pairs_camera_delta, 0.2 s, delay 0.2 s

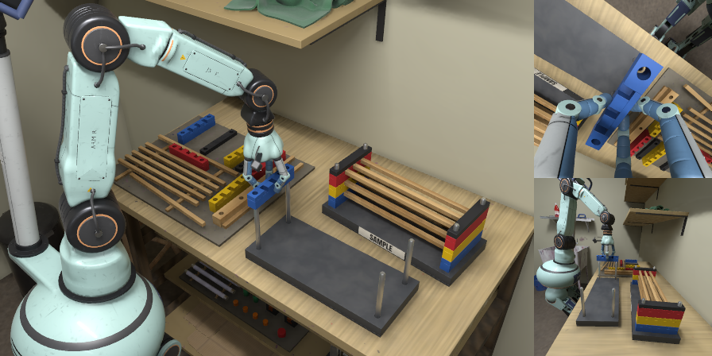R 3 14 1348, 11 81 58, -78 -30 55, 22, tips 0 -26 147, 11 9 144, -13 9 144. Base. Camera 1033, -4 -79 -61

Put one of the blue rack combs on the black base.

position x=+1 y=+11 z=+8 rotation rx=-0.1 ry=+0.1 rz=-0.1 grip=-15 thumb thumb_x=+0 thumb_y=+10 thumb_z=-5 index index_x=-2 index_y=-8 index_z=-3 middle middle_x=+1 middle_y=-5 middle_z=-2 | base forward=+0 left=+0 turn_left=+0.0
